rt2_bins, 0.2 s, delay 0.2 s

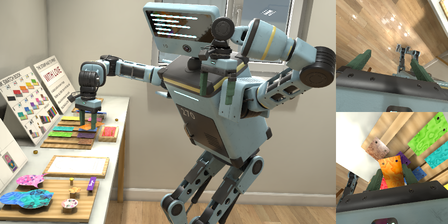R 507 -264 873, 1 0 -100, 43 -90 0, 53. L 327 338 1135, 0 0 -100, 0 -100 0, 110. Base. Camera 1059 1113 1378, -56 -78 -28, -82 56 7

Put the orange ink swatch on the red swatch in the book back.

0 103 131 123 127 127 165 141 128 128 128 128 128 128 0 128 128 128
